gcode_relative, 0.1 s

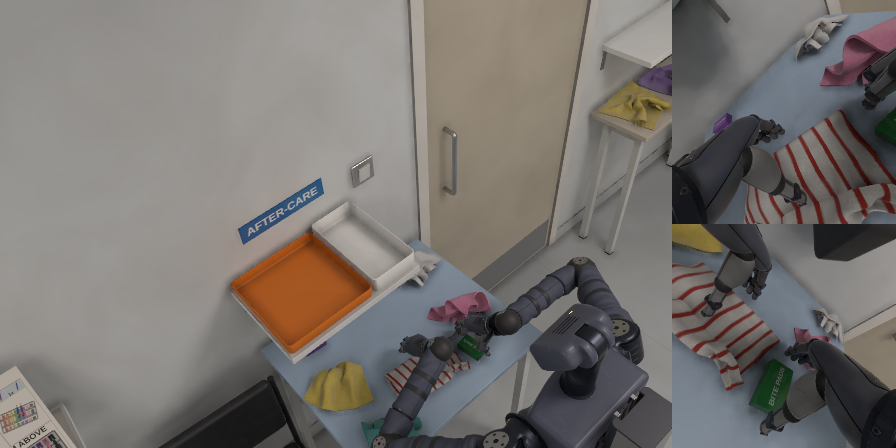R 445 -93 41, 1 0 -100, 99 10 1, 96, tips 15 -12 123, 21 106 124, 4 106 125, -13 107 122, -27 102 104. L 516 60 41, 1 0 -100, -100 9 -1, 92, tips 15 6 125, 21 -100 126, 4 -101 125, -13 -101 122, -28 -100 104. Base. Camera -274 777 1763, 60 -37 -71, -63 -77 -13

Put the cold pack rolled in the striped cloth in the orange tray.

T1 G91 G1 X0.1 Y-0.4 Z-4.4 A0.0 B0.0 C0.2 S95.5
T2 G91 G1 X-0.6 Y-0.1 Z-5.6 A0.0 B0.0 C0.0 S91.5
